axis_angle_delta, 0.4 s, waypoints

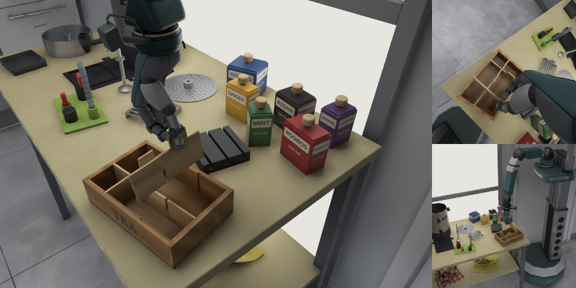R 428 216 153, -59 -17 -79, 76 22 -61, 0, tips 15 43 123, 19 53 108, 6 44 68. Camera 37 368 473, 68 -39 -62, -50 -87 -1

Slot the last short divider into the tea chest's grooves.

position: 0.1 0.1 -2.5; rotation: 0.02 -0.02 1.00 3.7; thumb: 0.3 1.4 -0.6; index: 0.1 -0.4 -0.1; middle: 0.0 0.0 0.0
